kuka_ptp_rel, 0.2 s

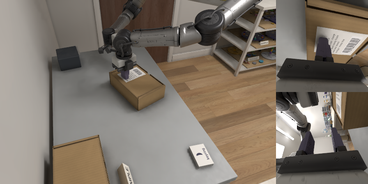R joints -7 40 -11 103 130 -55 -4, 407 -234 133, 32 95 0, 0 0 -100, 45. L joints 66 -12 -88 51 66 -81 -44, 535 -147 85, 0 0 -100, -95 31 0, 0. Torso joints 473. Base. Camera 1106 327 633, -62 -43 -66, -58 82 1

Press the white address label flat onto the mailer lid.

R: PTP_REL {A1 -0.09, A2 0.13, A3 0.19, A4 0.15, A5 0.09, A6 -0.04, A7 0.10}
R: GRIP(50.4)
L: PTP_REL {A1 0.39, A2 1.98, A3 0.24, A4 5.10, A5 -0.17, A6 -1.64, A7 2.74}
